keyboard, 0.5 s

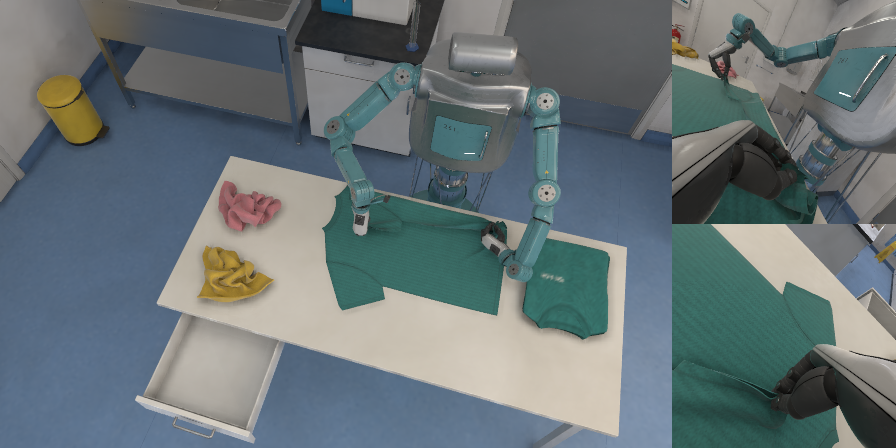R 53 1809 1085, 13 90 41, -27 43 -86, 0, tips 14 40 125, 22 49 125, 3 47 126. L 537 1812 1078, 28 36 89, 95 1 -30, 0, tips 17 -43 122, 23 -56 126, 4 -53 124. Base. Camera 2678, -3 85 52, 100 3 0

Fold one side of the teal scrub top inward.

R> f4 s2 i2 l1 L> r1 s6 i1 thumb 0 -1 0 index 0 0 1 middle 0 1 0
